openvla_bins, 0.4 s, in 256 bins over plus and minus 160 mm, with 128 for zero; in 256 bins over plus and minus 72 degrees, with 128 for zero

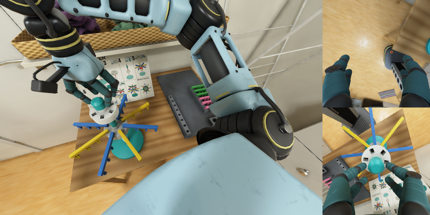R -174 -31 309, 0 58 82, -99 -13 9, 40, tips 18 -28 132, 19 28 131, -19 28 131, -19 -28 131. L -483 251 231, 0 59 81, 79 -50 36, 112, tips 19 66 131, 19 -66 131, -19 -66 131, -19 66 131. Base. Head -38 54. Camera 572, 0 -59 -81

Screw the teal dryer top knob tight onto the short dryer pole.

128 128 128 128 128 128 78 128 133 128 128 123 127 128 123 128 128 133 128 128 128 128 128 128 128 255 128 128 128 128 128 128 128 128 128 128 128 128 128 128 128 128 128
